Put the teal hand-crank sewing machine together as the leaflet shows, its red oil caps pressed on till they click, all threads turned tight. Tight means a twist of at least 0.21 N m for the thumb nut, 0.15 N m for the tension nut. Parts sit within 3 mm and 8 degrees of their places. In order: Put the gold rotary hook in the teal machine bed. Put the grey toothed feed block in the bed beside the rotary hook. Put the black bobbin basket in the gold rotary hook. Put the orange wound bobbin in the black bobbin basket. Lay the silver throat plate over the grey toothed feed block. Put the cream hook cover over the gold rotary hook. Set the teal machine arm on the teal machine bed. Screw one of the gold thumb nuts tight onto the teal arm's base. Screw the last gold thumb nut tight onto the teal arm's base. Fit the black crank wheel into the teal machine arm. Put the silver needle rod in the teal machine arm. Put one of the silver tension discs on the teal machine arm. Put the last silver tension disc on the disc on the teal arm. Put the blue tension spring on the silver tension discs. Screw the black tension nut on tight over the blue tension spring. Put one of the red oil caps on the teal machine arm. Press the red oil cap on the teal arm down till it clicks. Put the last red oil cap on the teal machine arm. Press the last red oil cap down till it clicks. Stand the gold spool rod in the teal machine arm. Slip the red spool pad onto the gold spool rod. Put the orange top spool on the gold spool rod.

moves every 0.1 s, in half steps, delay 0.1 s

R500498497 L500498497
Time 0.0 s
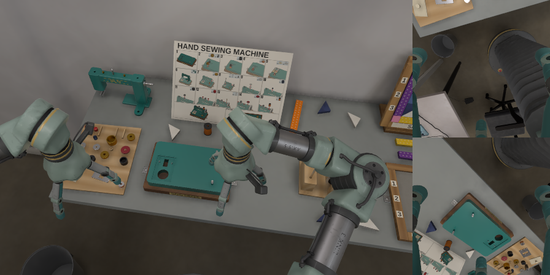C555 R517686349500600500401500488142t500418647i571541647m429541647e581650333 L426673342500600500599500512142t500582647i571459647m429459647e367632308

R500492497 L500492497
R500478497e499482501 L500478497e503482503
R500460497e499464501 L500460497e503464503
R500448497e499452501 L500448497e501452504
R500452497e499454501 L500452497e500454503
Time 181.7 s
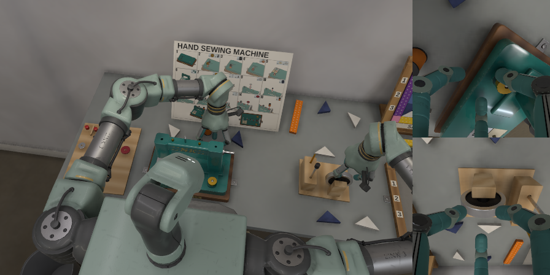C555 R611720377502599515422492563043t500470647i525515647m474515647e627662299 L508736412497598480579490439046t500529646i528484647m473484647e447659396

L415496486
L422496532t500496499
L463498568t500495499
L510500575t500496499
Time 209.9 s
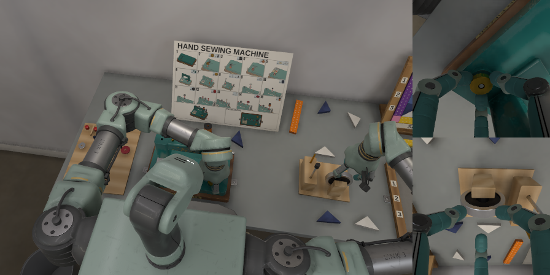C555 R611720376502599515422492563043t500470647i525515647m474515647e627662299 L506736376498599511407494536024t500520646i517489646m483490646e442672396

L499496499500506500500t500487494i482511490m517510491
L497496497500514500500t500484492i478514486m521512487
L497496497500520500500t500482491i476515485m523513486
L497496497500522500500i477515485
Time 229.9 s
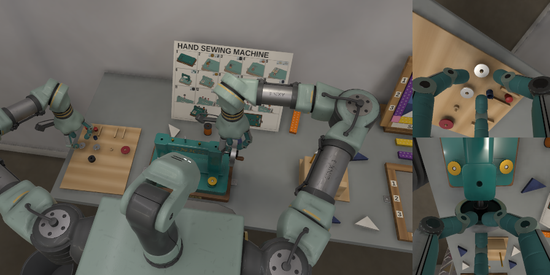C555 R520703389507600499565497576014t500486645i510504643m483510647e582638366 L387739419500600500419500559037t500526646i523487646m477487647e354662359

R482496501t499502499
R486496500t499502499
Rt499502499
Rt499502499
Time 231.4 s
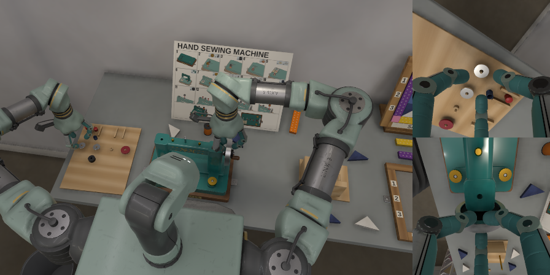C555 R516703390506600499565497576019t500484645i512505643m480512647e579638368 L387739419500600500419500559037t500526646i523487646m477487647e354662359

Ri511508503m494503500
Ri510507503m496502500
Rt500496501i506504502
Ri503503501
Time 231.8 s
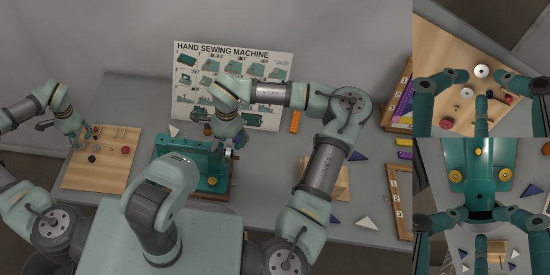C555 R516703390506600499565497576040t500472646i523513646m474515647e579638368 L387739419500600500419500559037t500526646i523487646m477487647e354662359

hold
Ri501501500
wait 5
R503496497
R501490499
R501482499t500504500i497498500m504498500
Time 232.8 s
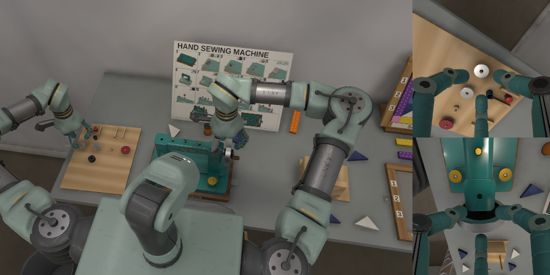C555 R516703390506600499565497576043t500470647i526515647m474515647e579638368 L387739419500600500419500559037t500526646i523487646m477487647e354662359

R503472497t500505500i496498500m505497500
R507468496500502500500t500505500i496498500
R523468494500506500500t500501500i499500500m501499500
R542472492500512500500t500504499i495497498m506497498
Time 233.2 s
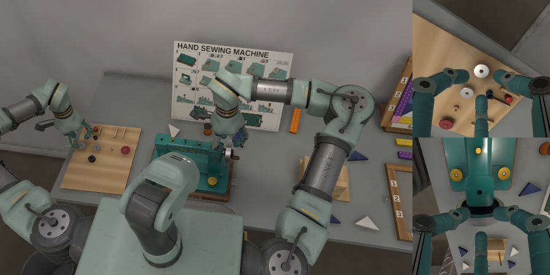C555 R517699390506600499565497576034t500475647i522513647m478513647e579636368 L387739419500600500419500559037t500526646i523487646m477487647e354662359

R571478489501522501500t500502500i498499500m502499500
R596484486501534501500t500504499i496497499m505497498
R616488483501542501500t500507498i492495497m508495497
R627494483501548501500t500499501i500500501m499501501e595518425
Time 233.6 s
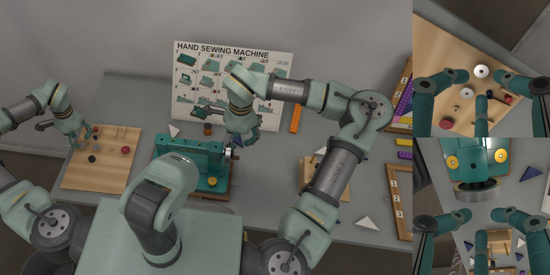C555 R527696388505600499574497567027t500478646i519511646m482511646e587634362 L387739419500600500419500559037t500526646i523487646m477487647e354662359

R632498482503548503500 Le504494507
R632502482504550501500m495503502
R632506482504550501500t500498500
R630510481503550500500
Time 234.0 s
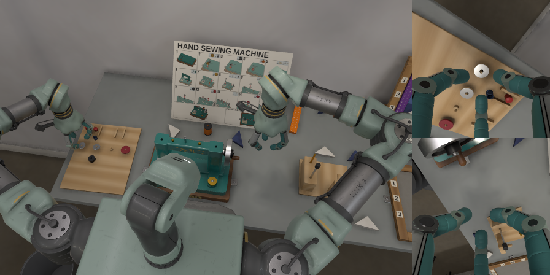C555 R547696386504600499589497546029t500477647i519511647m481511647e602637349 L387739419500600500419500559037t500526646i523487646m477487647e354662359

R632514482501550501500
R630518481503550503500
R629524482503550503500
R626528482503548503500
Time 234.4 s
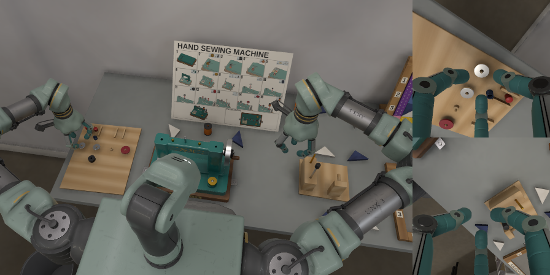C555 R567698384502600499598498520030t500477646i519511647m480512647e614641335 L387739419500600500419500559037t500526646i523487646m477487647e354662360

R612534485501544501500
R593536486501536501500
R565534489501526501500
R542530492
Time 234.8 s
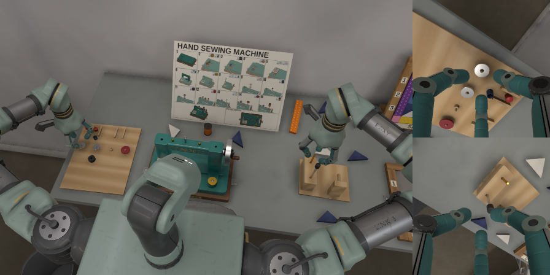C555 R584704381500600500600500497030t500477646i519511647m480512647e621647322 L388739419500600500419500559037t500526646i523487646m477487647e354662360

hold
R508508497500502500500
hold
hold
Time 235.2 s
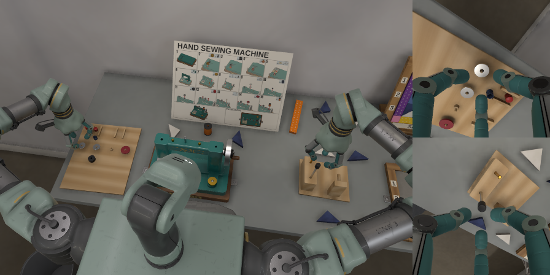C555 R588707381500600500600500493030t500477646i519511647m480512647e622649319 L388739419500600500419500559037t500526646i523487646m477487647e354662360

R500498497
hold
hold
hold
R499498499
R497498497
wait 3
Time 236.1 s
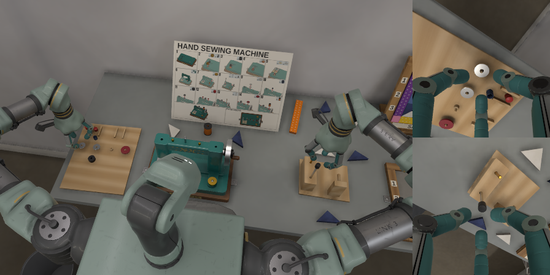C555 R588707381500600500600500493030t500477646i519511647m480512647e622649319 L388739419500600500419500559037t500526646i523487646m477487647e354662360

hold
R501506499
R503516500
R503530500500498503500
R503540500
R503540500
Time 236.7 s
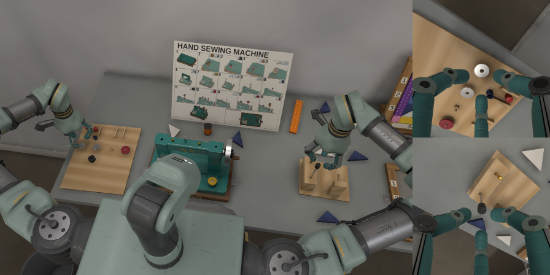C555 R588710381500600500600500493030t500477646i519511647m480512647e622651319 L388739419500600500419500559037t500526646i523487646m477487647e354662360

R501534499500500503500
R501526499
R499518499t500504500i496498500m504498500
R499512499t500505500i495497500m504497500
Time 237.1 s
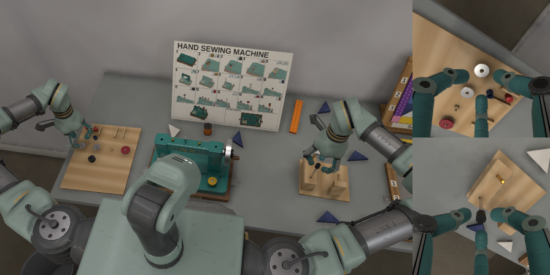C555 R589715381498600500600502493030t500477646i519511647m480512647e622653319 L388739419500600500419500559037t500526646i523487646m477487647e354662360

R499508499m504497500
Rt500505500i495497500m505497500
Rt500505500i495497500m505498500
R500498497t500505500i495497500m505498500
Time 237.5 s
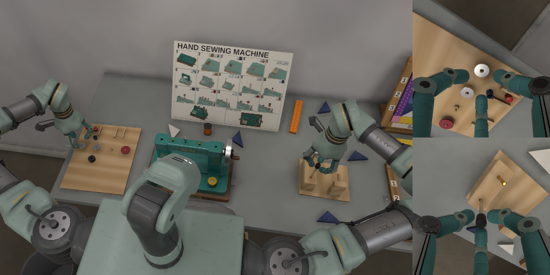C555 R588717381498600500600502493019t500482646i515509647m484509647e622654319 L388739419500600500419500559037t500526646i523487646m477487647e354662360

Rt500505500i495497500m505497500
Rt500501500i498499499m501499499
Rt500504498i493496496m506496496
Rt500508495i488493492m511493492
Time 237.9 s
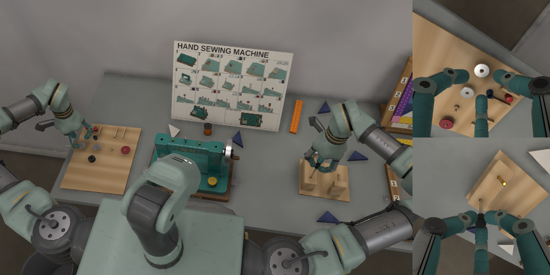C555 R588717381498600500600502493012t500486647i511507648m487507647e622654319 L388739419500600500419500559037t500526646i523487646m477487647e354662360

Rt500511494i486492491m515492491
hold
Rm513493493
R500496497
R500490497
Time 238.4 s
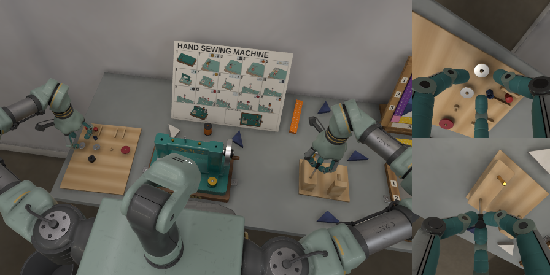C555 R588717381498600500600502493009t500487646i510506646m488506646e622654319 L388739419500600500419500559037t500526646i523487646m477487647e354662360

R500482497
R501468499
R501454499
R501442499
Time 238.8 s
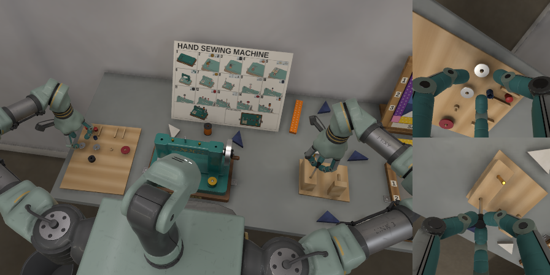C555 R589716381498600500600502493009t500487646i510506646m488506646e622653319 L388739419500600500419500559037t500526646i523487646m477487647e354662360

R500434497
R499434501
R497436506
R486438517500502500500
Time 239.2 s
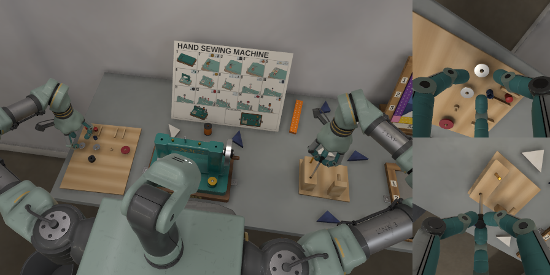C555 R589707381498600500600502493009t500487646i510506646m488506646e622649318 L388739419500600500419500559037t500526646i523487646m477487647e354662360

R472438531500508500500
R443430545500516500500i488492493m514494493
R418426554499524499500
R394424552499530499500
